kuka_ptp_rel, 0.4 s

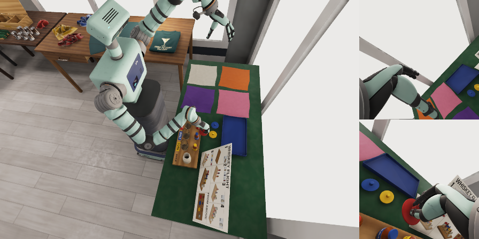R joints 33 24 -34 100 41 -106 89, 510 -144 168, 2 0 -100, 98 -20 2, 6, tips 14 28 104, 17 47 105, 3 47 105. L joints 127 51 -80 76 130 -108 88, 508 92 660, 0 0 -100, -100 0 0, 81, tips 13 10 103, 18 -89 104, 3 -90 105. Torso joints 359. Base. Camera 515 -602 1129, -16 46 -87, 97 22 -6

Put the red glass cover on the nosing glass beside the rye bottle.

R: PTP_REL {A1 -4.07, A2 0.53, A3 -4.53, A4 11.55, A5 0.87, A6 -2.94, A7 -1.68}
R: GRIP(0.0)
L: PTP_REL {A1 -0.04, A2 -0.04, A3 0.01, A4 -0.11, A5 -0.02, A6 0.01, A7 -0.08}
